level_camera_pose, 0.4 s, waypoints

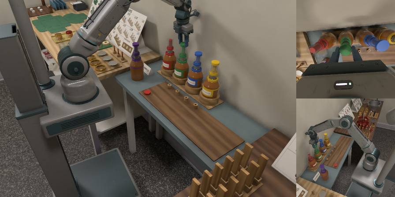R 189 556 1219, 11 99 7, 56 0 -83, 38. Base. Camera 816, -1 61 79, 100 2 0
R547639555511599507556500417038 B500500500

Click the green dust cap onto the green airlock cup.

R548640555505600503556500417028
